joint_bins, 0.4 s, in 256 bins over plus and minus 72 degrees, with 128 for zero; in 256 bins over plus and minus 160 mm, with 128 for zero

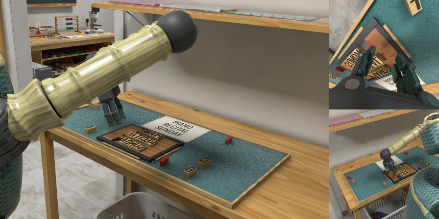R joints 119 22 67 120 -82 -84 -36, 596 -2 88, 19 -28 -94, 80 60 -2, 52. Torso joints 502. Camera -206 -1054 601, 67 66 -34, 71 -70 4

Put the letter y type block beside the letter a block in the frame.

119 118 138 113 126 138 69 118 129
